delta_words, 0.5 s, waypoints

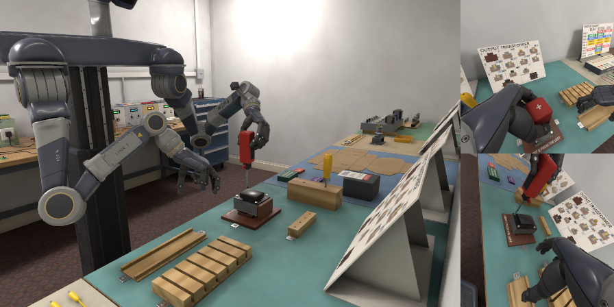R -104 336 857, -1 100 1, 99 0 13, 88, tips 15 -5 124, 24 98 125, 6 99 126, -10 41 66, -21 39 59. L 56 228 1002, -41 82 -41, -71 0 70, 36, tips 20 -18 125, 21 -70 125, 4 -67 124, -12 -65 120, -28 -66 109. Base. Camera 479, 0 25 97, 100 2 0

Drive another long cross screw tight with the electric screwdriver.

R up 1 open 1t500499500i500500500m500500500r500500500l501500500 L right 1 up 3 away 1 ccw 9 close 15t489464488i501519495m500506498r500502499l500499500 B500500500
